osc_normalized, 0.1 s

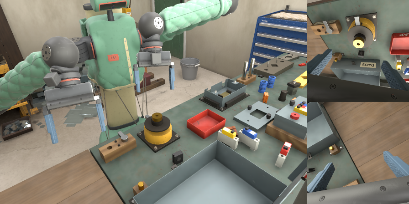R 923 -314 199, 55 -5 -83, -9 -100 0, 110. L 794 -42 196, 40 -16 -90, 18 98 -10, 110. Base. Camera 1376 -282 539, -78 31 -54, 40 91 -6

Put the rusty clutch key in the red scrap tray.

[-0.002, -0.002, 0.002, 0.000, 0.000, 0.000, -1.00, 0.015, 0.024, -0.005, -0.028, 0.013, 0.070, -0.27, 0.000, 0.000, 0.000]
